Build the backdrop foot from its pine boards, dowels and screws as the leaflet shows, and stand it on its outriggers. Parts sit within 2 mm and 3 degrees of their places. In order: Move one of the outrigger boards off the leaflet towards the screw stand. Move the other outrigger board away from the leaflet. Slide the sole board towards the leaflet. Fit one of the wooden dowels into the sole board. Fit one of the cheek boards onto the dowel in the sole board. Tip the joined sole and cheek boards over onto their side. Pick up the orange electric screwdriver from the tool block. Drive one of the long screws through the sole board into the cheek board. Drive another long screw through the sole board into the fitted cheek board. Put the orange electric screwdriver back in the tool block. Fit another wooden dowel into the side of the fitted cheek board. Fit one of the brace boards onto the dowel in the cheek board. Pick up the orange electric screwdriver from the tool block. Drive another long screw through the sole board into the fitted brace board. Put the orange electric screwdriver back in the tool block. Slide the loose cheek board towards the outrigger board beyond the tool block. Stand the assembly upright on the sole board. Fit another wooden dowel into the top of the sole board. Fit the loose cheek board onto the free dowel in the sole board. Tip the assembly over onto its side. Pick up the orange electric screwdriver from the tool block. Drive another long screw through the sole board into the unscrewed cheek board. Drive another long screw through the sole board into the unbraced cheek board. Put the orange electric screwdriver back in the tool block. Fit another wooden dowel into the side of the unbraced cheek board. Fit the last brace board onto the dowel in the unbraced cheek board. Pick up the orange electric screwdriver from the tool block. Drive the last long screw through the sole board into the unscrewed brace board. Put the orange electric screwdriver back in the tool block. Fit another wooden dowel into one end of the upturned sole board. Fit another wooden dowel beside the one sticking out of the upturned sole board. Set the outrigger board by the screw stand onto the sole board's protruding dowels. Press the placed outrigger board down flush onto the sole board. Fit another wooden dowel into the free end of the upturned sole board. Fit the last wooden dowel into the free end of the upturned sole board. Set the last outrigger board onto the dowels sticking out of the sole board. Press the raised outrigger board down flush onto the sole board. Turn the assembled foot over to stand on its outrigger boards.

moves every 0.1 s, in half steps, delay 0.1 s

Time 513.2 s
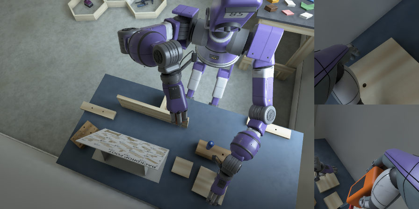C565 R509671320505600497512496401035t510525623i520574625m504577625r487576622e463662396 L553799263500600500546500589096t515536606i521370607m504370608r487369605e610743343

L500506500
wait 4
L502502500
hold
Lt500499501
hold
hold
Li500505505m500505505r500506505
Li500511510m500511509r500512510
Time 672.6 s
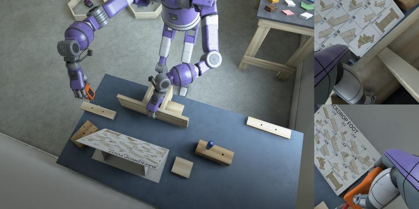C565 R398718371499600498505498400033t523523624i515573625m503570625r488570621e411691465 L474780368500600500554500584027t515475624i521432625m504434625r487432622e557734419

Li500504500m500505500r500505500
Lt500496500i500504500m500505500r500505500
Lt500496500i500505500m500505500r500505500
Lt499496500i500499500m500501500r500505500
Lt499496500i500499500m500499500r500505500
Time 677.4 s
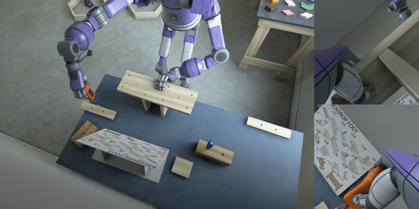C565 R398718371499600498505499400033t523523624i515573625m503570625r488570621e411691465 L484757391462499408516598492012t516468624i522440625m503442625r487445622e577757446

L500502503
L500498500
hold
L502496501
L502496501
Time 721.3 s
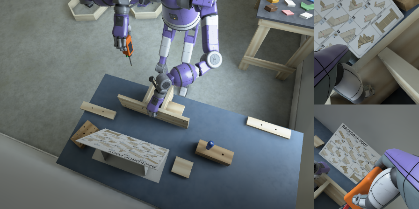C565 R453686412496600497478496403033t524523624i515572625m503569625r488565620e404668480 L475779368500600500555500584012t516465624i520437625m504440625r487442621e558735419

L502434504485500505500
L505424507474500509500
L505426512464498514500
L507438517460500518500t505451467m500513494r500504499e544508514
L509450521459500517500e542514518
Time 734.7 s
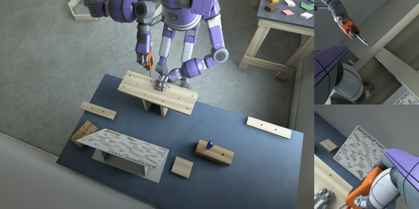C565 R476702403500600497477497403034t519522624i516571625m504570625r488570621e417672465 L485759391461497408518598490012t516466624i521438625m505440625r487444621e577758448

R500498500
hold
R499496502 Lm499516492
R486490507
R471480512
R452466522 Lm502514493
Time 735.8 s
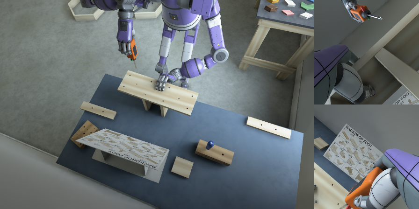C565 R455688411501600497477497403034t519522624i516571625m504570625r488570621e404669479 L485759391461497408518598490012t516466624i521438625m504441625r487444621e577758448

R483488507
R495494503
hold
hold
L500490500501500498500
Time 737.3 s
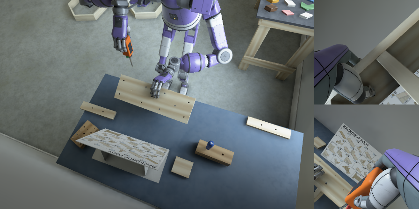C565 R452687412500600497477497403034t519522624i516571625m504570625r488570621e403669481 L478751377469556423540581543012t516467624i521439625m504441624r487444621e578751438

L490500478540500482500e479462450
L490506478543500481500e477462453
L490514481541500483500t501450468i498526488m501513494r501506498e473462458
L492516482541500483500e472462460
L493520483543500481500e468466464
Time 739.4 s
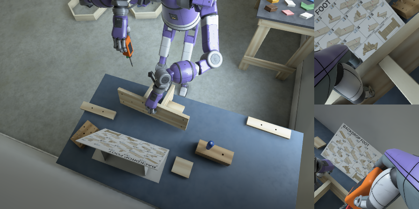C565 R452687412500600497477497403034t519522624i516571625m504570625r488570621e403669481 L474770368500600496557503582012t514468624i521439625m503441624r487444621e557734419

L500496500504498498500t503450467i499526487m502513493
L500502500507496495500
L498510499513496491500
L497518495519494487500
L497524495522492487500
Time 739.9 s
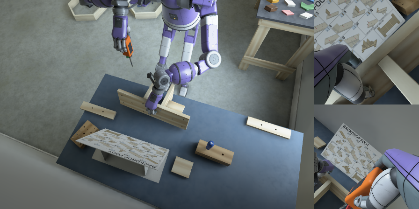C565 R453687412500600497477497403034t519522624i516571625m504570625r488570621e403669481 L474773368505600503554495584013t514467624i520439625m503441624r487444621e552733418

L498522496518494489500
L498516499512496492500
L500508500
L502500501
L502496501
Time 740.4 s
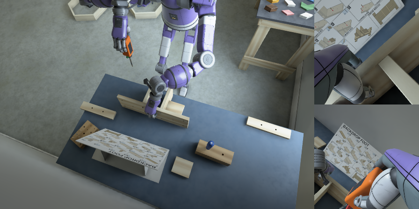C565 R452687412500600497477497403034t519522624i516571625m504570625r488570621e403669481 L474779367510599513550483585013t514467624i520439625m503441624r487444621e547732418

hold
hold
L500500503500500500500t500468486i500516494m501508496r501504498
Lt500497500i500502500m500501500r500501500
Lt500501500i500499500m500499500r500499500
Lt500501500i500498500m500498500r500498500
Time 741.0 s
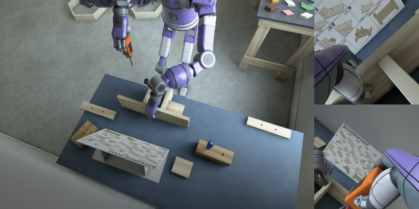C565 R453687412500600497477497403034t519522624i516571625m504570625r488570621e403669481 L474779367510599512550484585016t515470625i520437625m503440625r487443622e548732419

Lt500501499i500498500m500498500r500498500
Lt500502499i500498500m500498500r500497500
L500502500t500509499i500492500m500492500r500490500
Lt500512500i501485500m500486501r500488500
Lt500511501m501487501r500488500
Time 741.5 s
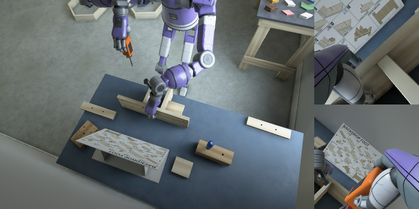C565 R453687412500600497477497403034t519522624i516571625m504570625r488570621e403669481 L474780367510599513550483585028t515475624i520431625m503433625r487435622e547732418

Lt500506500i501494500m501493500r500490500
Li500501500
Li500503500
hold
hold
L500494500
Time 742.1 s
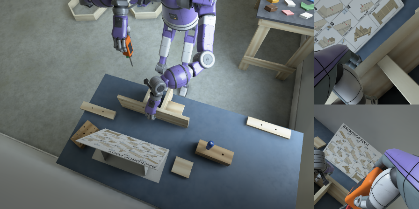C565 R452687412500600497477497403034t519522624i516571625m504570625r488570621e403669481 L474780367510599513550483585044t514483624i521424625m504424625r487423622e547732418

L498486499
L497468497
L495448493
L494434489
L492432491e489462482
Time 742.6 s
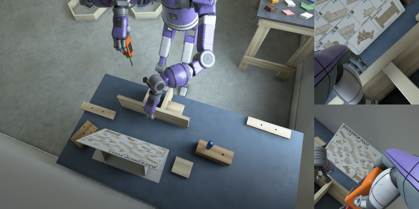C565 R453687412500600497477497403034t519522624i516571625m504570625r488570621e403669481 L473773367510599513550484585044t514483624i521424625m504424625r487423622e546730417

R500498500 L492440493
L495454493
L498474496
L498488499
hold
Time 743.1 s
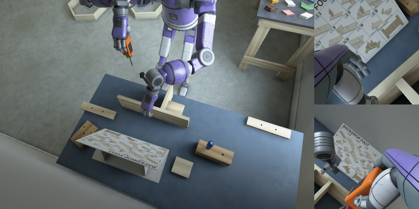C565 R452687412500600497477497403034t519522624i516571625m504570625r488570621e403669481 L472759365510599513550483585044t514483624i521424625m504424625r487423622e544722414

hold
hold
L500494506500508500500
L501488511500518503500
L499480520499532504500
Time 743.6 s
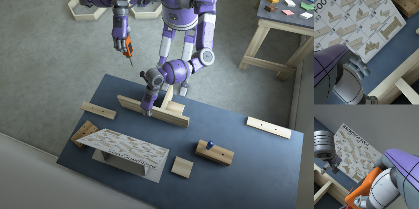C565 R452687412500600497477497403034t519522624i516571625m504570625r488570621e403669481 L471758366511599513554484583044t514483624i521424625m504424625r487423622e544722414

L498474527499544507500
L497472531499550507500
L498474533499552507500
L498482533501554508500
L500490534501554508500
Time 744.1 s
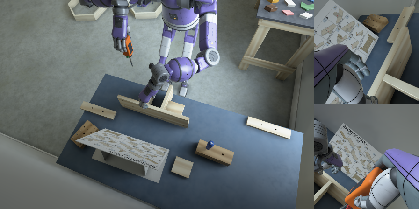C565 R452687412500600497477497403034t519522624i516571625m504570625r488570621e403669481 L471751374508599507588490547044t514483624i521424625m504424625r487423622e551722414

L498496536499554507500
L498500533499554507500
L498502533501554508500
L498502533501552508500
L498510533499554507500e497502500
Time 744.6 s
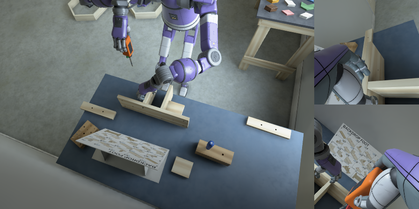C565 R452687412500600497477497403034t519522624i516571625m504570625r488570621e403669481 L470751382503600503600496503044t514483624i521424625m504424625r487423622e553724414

L498520533499552507500
L498526530499548507500
L498528527499546507500
L497524521499538504500
L498514514500524503500
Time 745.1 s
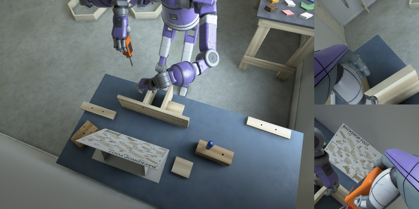C565 R453687412500600497477497403034t519522624i516571625m504570625r488570621e403669481 L469757391498600502591503458044t514483624i521424625m504424625r487423622e551726415

L499506507
L502502501500502500500
hold
hold
L500508500
L499518502
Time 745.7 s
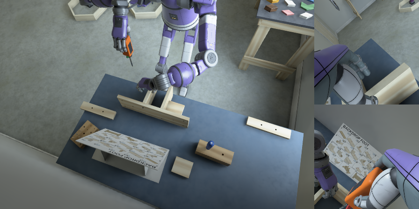C565 R453687412500600497477497403034t519522624i516571625m504570625r488570621e403669481 L469758392497600502587504451044t514483624i521424625m504424625r487423622e549727415

L499534502
L499544502
L499552502
L499552502
L500546500
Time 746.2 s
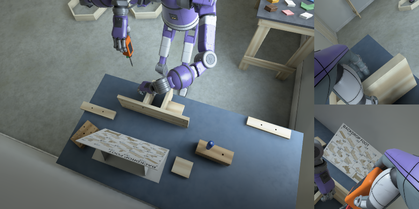C565 R453687412500600497477497403034t519522624i516571625m504570625r488570621e403669481 L469771392497600502587504451044t514483624i521424625m504424625r487423622e549732418

L500536500
L499524502
L499512502
L500506500
hold
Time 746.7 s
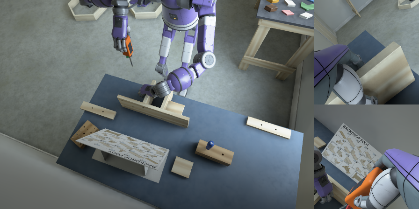C565 R452687412500600497477497403034t519522624i516571625m504570625r488570621e403669481 L469777392497600502587504451044t514483624i521424625m504424625r487423622e548734419

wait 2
Lt501495500i500506500m500505500r500506500
Lt501489500i500511500m500510500r500511500
Lt500489500i500512500m500511500r500512500
Lt500490500i500511500m500511500r500512500
Lt500491500i500506500m500504500r500505500
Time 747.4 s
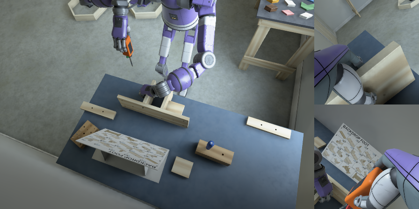C565 R453687412500600497477497403034t519522624i516571625m504570625r488570621e403669481 L469777392497600502587504451024t515473624i521435626m504434625r487434622e548735419

Lt500498501i500502500m500504501r500504500
Lt501494498i500507498m500502499r500504500
Lt503474489i499519493m500508497r500505500
Lt506458476i499528487m500512494
Lt506457475i499529486m500512494r501508497
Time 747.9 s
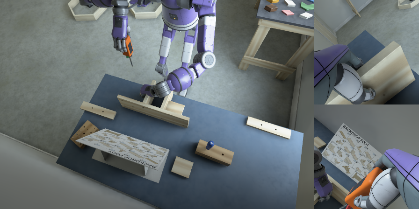C565 R452687412500600497477497403034t519522624i516571625m504570625r488570621e403669481 L469777392497600502587504451013t516467623i520439626m504440624r487441622e548735419

Lt506457475i499531485m501514494r501509496
Lt505459477i500530486m501513495
Lt504463480i500527488m501511495r501507497
Lt503468484i499523490m501509496r501506498
Lt502474489i500519493m501506497r501505498
Lt501482493i502515495m500504498r501504499
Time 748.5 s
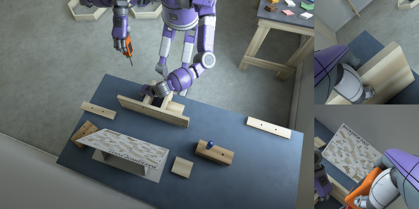C565 R453687412500600497477497403034t519522624i516571625m504570625r488570621e403669481 L469777392497600502587504451013t515468624i518439625m504440625r487443622e548734419

L500500500498500499500t501483495i502513496m500504499
L499500502497500495500t499484495i500513496m500503499r501503499
L497500503497500492500
L499500502498500493500t499482494
L499500502498500496500t500479493i499513495m500503499r500503499
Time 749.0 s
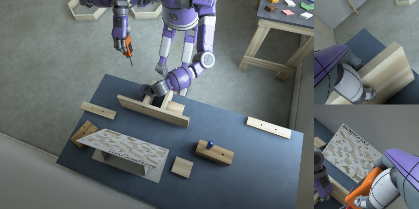C565 R452687412500600497477497403034t519522624i516571625m504570625r488570621e403669481 L468776392501600500587499451014t516469624i521440626m504441625r488443622e547733419

L499500502498500496500t500476491i499515494m500504498
Lt500475490i499516494
Lt500474490r500503499
Lt501472489i499517494m500504499r500504498
hold
L500500500498502499500t500474490i499516494
L499500502498502496500t500476491i500515494m500503499r501502499
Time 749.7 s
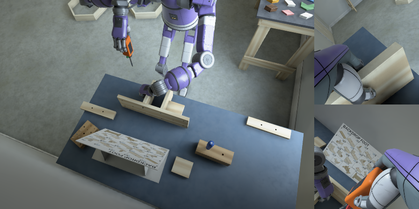C565 R453687412500600497477497403034t519522624i516571625m504570625r488570621e403669481 L468777392503600499587497451013t516469624i520440626m504441625r487444621e546733419

L499500502497500495500t499479492i500513495m500502499
L499500502497500495500t499481494i500511496m500501500
L499500502498500496500t498483494r500501500
hold
Li500510496
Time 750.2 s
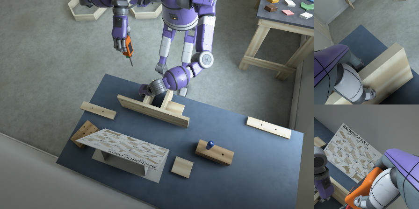C565 R453687412500600497477497403034t519522624i516571625m504570625r488570621e403669481 L468777392507600498587493451014t516470624i521440625m504441625r488444622e545732418

Lt498481493
Lt499478492i499512496m500502499r500502499
L499500502498500499500t499474490i499515495m500503498
L499500502498500496500t500472489i499516494m501504498r500503499
L496500502498500493500
L496500502498502493500
Lt499473489m500503499
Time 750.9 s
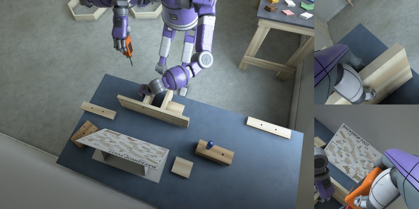C565 R453687412500600497477497403034t519522624i516571625m504570625r488570621e403669481 L468777392509600497587490452014t516470624i521441625m505442624r487444621e544732418

L499498502498500499500t499474490i499514495m500502499
Lt499475491i499513496m500501500r500501500
Lt498476492i499512496
Lt498478492m500501500
Lt498481493i500510496m499500500
L497500500498500496500t498483494i500509497
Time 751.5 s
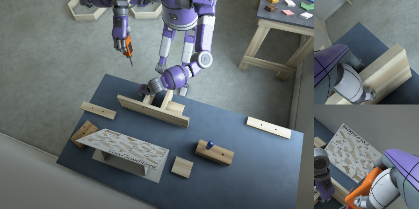C565 R453687412500600497477497403034t519522624i516571625m504570625r488570621e403669481 L468777393511599496587489451014t516471624i521441625m504441625r487444622e544731418

L496500502498500493500t497484495i500508497m500499500
L496500502497502495500t498478493i500510497m501501500
L496500502498502496500t499475491i499511496m501504498
L499498502t499473490i499512496m500505498
Lt498476491m500503498
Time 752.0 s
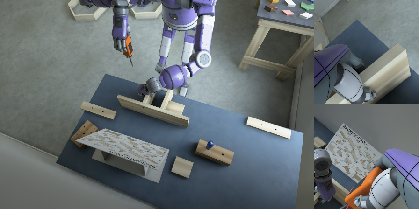C565 R453687412500600497477497403034t519522624i516571625m504570625r488570621e403669481 L468777393515599495586484451014t515471624i521441625m504442624r487445622e542731418

Li500512496
hold
hold
L499498502500500500500
L500498503502500501500
hold
L500496503
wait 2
L500498503
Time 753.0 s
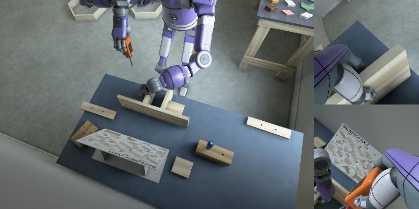C565 R452687412500600497477497403034t519522624i516571625m504570625r488570621e403669481 L468777393514599496586486451015t515471624i521441625m504442624r487444622e543731418

hold
Lt499488497i500506498m500501500
Lt501500500i500501500m500501500r500501500
Lt500501500i500499500m500499500r500499500
Lt500501500i500498500m500498500r500498500
Lt500501500i500498500m500497500r500497500
Lt500502500i500497500m500497500r500496500
Lt500507499i500491499m500491500r500489500
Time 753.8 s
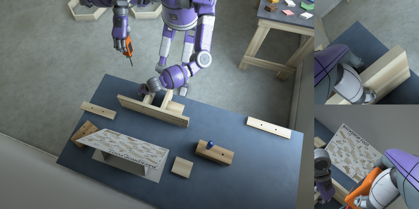C565 R453687412500600497477497403034t519522624i516571625m504570625r488570621e403669481 L468776393514599495586485451021t515474625i521438626m504439624r487441622e543731418

L500500500502500501500t500511500i500486500m500486501r500484500
Lt500508500m500487501r500485500
L500500500t500504500
Lr500496500
hold
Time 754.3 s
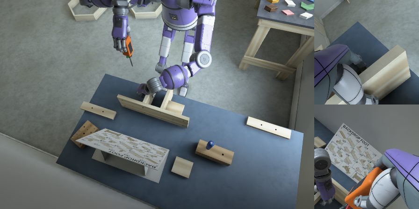C565 R453687412500600497477497403034t519522624i516571625m504570625r488570621e403669481 L468776393513599496586486451044t515483625i521424626m504424625r487424622e543731418

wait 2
Lt500499500
hold
L500496500
L499488502
L496474502
L493456502e496476489
L490440502
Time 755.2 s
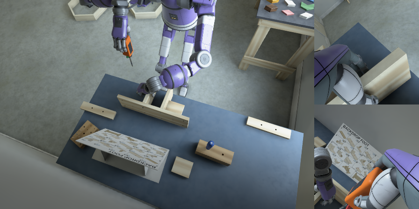C565 R453687412500600497477497403034t519522624i516571625m504570625r488570621e403669481 L467774393514599496586486451043t515482624i521424626m504424625r487423622e542730417

L492436503
L493446505
L495460503
L496478502
hold
